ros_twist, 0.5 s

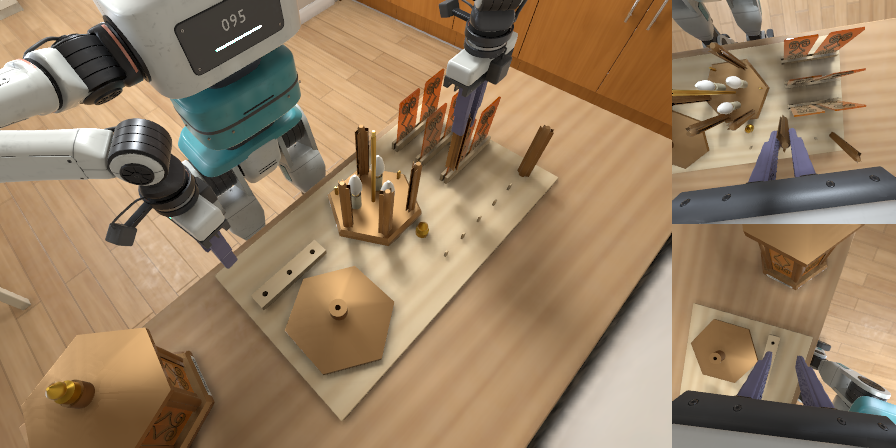R 372 -260 213, 0 0 -100, -98 -18 0, 44. L 490 253 235, 1 1 -100, -5 100 1, 20. Base. Camera 763 -265 781, -43 29 -85, 66 75 -8

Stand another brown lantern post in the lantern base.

right_twist: {linear: {x: 0.000, y: 0.000, z: 0.000}, angular: {x: 0.00, y: 0.00, z: 0.00}}
right_gripper: {position: 0.044}
left_twist: {linear: {x: -0.172, y: -0.117, z: -0.038}, angular: {x: 0.00, y: 0.00, z: 0.00}}
left_gripper: {position: 0.010}
cmd_vel: {linear: {x: 0.000, y: 0.000}, angular: {z: 0.000}}
